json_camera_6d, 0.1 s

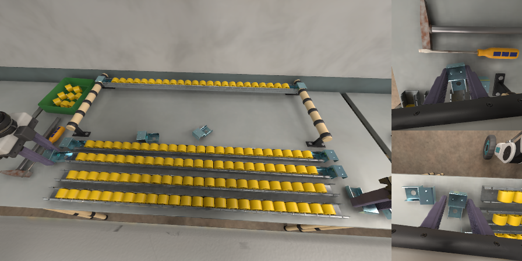R 506 216 452, 0 58 81, -99 -13 9, 50. L -520 93 552, 1 58 82, -10 -81 58, 40. Base. Head 3 54. Camera 524, 0 -58 -81
{"right": {"position": [0.506, 0.216, 0.452], "rotation": [-0.156, 0.802, -0.576, -0.988, -0.128, 0.090], "gripper": 0.050}, "left": {"position": [-0.520, 0.093, 0.552], "rotation": [-0.995, 0.084, -0.046, -0.095, -0.812, 0.575], "gripper": 0.040}, "base": [0.000, 0.000, 0.000], "head": [0.050, 0.949]}

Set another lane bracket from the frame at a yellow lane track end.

{"right": {"position": [0.505, 0.223, 0.460], "rotation": [-0.156, 0.803, -0.575, -0.988, -0.127, 0.091], "gripper": 0.050}, "left": {"position": [-0.514, 0.094, 0.553], "rotation": [-0.996, 0.084, -0.044, -0.094, -0.812, 0.576], "gripper": 0.000}, "base": [0.000, 0.000, 0.000], "head": [0.052, 0.949]}
